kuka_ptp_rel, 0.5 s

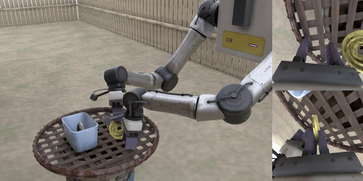R joints 30 12 -17 88 42 -92 54, 584 -138 527, 20 45 -87, -47 -73 -49, 9. L joints 55 4 -69 64 45 -81 38, 595 -28 481, 17 -5 -98, -28 -96 0, 45. Torso joints 23. Camera 992 780 1052, -44 -82 -38, -88 48 -3

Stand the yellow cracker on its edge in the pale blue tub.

R: PTP_REL {A1 7.32, A2 -2.26, A3 0.34, A4 1.17, A5 -7.81, A6 -12.94, A7 19.94}
R: GRIP(6.9)
L: PTP_REL {A1 -1.14, A2 11.20, A3 2.87, A4 22.77, A5 2.38, A6 -10.70, A7 6.37}
